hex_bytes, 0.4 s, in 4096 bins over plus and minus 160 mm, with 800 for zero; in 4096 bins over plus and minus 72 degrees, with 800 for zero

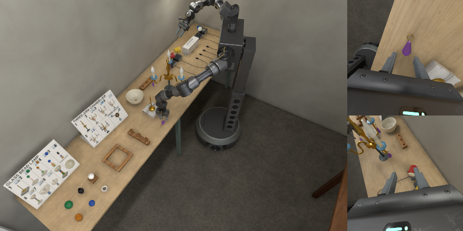R 0 1397 2016, -54 71 -46, -65 0 76, 46. L -151 1692 1217, 0 100 0, -95 0 30, 46. Base. Camera 1752, -3 80 59, 100 4 0

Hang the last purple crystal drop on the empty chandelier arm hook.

80080080080080080095E8037FD812800800800953800800800
